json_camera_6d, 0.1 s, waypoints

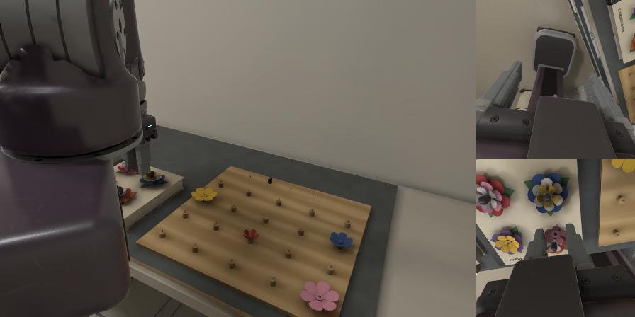R -230 18 744, -3 90 43, 87 23 -43, 31. L -480 -60 517, -4 90 44, 92 -14 36, 94. Base. Camera 469, 4 -90 -44
{"right": {"position": [-0.230, 0.018, 0.744], "rotation": [0.485, -0.367, 0.794, 0.874, 0.230, -0.428], "gripper": 0.031}, "left": {"position": [-0.480, -0.060, 0.517], "rotation": [-0.386, -0.422, 0.820, 0.922, -0.140, 0.362], "gripper": 0.094}, "base": [0.000, 0.000, 0.000]}

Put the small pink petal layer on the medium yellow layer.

{"right": {"position": [-0.299, 0.018, 0.761], "rotation": [0.549, -0.350, 0.759, 0.835, 0.263, -0.483], "gripper": 0.030}, "left": {"position": [-0.480, -0.060, 0.516], "rotation": [-0.386, -0.423, 0.820, 0.922, -0.141, 0.361], "gripper": 0.094}, "base": [0.000, 0.000, 0.000]}
